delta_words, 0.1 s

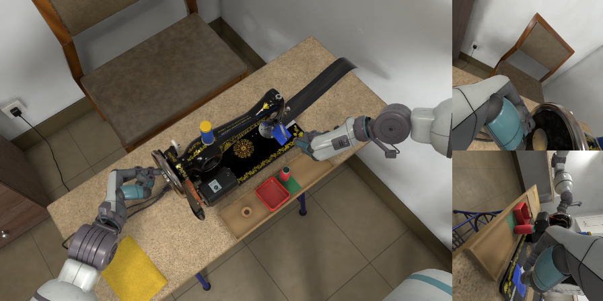R 189 970 466, -42 71 56, -82 -3 -57, 0, tips 21 46 153, 25 70 155, 9 55 92. L -216 915 349, 76 37 53, 64 -30 -71, 0, tips 30 -54 100, 28 -47 148, 8 -54 93. Base. Camera 1800, -3 91 41, 100 3 0

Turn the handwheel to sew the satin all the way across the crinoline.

R right 1 tipaway 0 open 1t500500500i500500500m500500500 L right 28 down 26 near 26 tipaway 0t500499499i499496502m500500500 B500500500
